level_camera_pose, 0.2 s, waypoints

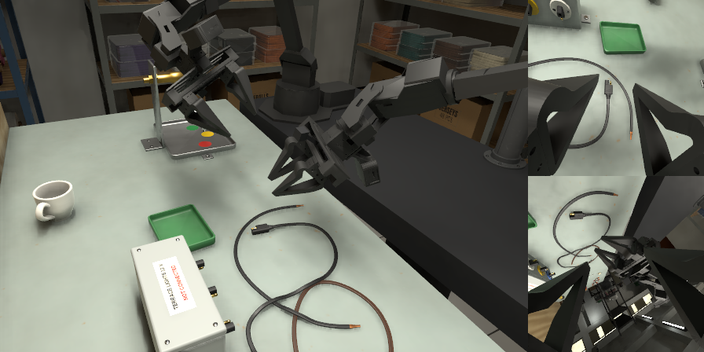R -34 256 608, 70 64 -31, 60 -30 74, 66. L 33 338 540, -71 70 -7, -15 -5 99, 42. Camera 1256, 2 52 86, 100 -3 0
R491564402570564469560470574066 L508585385429570493485495599042

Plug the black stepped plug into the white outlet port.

R491565400575558469561459568066 L508587385435575488477495597042
